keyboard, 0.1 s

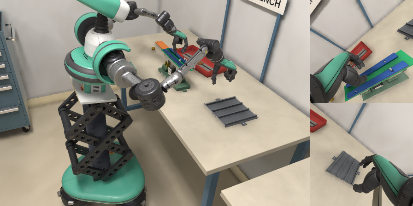R 325 676 1135, 1 100 0, 92 -1 40, 66, tips 15 6 124, 24 87 126, 6 87 126, -10 40 66, -21 39 60. L 157 709 1505, 0 100 0, -92 0 -38, 27, tips 15 -26 124, 24 -67 125, 7 -67 125, -10 -41 60, -22 -40 54. Base. Camera 1750, 1 58 81, 100 -2 0

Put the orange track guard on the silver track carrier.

L> a3 r7 w20 ring 0 1 0 little 0 0 1
